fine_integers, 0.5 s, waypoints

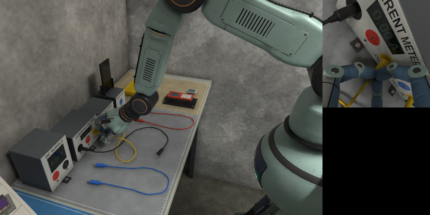R 632 -33 42, 70 -4 -71, 31 -89 35, 2, tips 0 -9 133, 6 3 129, -8 6 133. Base. Camera 210 597 625, 25 -80 -54, -95 -30 0
63166,-3267,4207,26527,6329,10681,166,0,-911,13277,626,337,12937,-815,627,13337,0,0,0

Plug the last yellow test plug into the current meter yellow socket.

63805,-3329,4339,26395,6271,10930,0,0,-237,12885,398,222,12794,74,-44,12680,9,0,0
